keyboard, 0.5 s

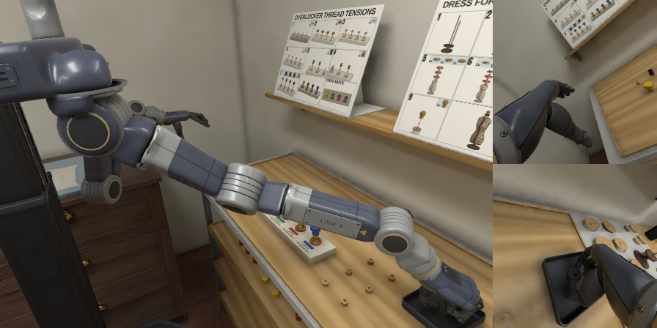R 361 573 473, 5 100 7, 94 -3 -33, 14, tips 18 26 107, 17 66 108, 7 45 63, -10 43 56, -22 42 51. L -231 388 1187, 45 87 21, -78 50 -37, 96, tips 15 12 123, 21 -106 124, 4 -106 125, -13 -107 122, -28 -104 102. Base. Camera 589, -3 41 91, 100 8 0

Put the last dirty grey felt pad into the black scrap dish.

R> z9 thumb 0 -20 6 index -3 22 6 middle 0 -1 3 ring 0 -1 2 little 0 0 1
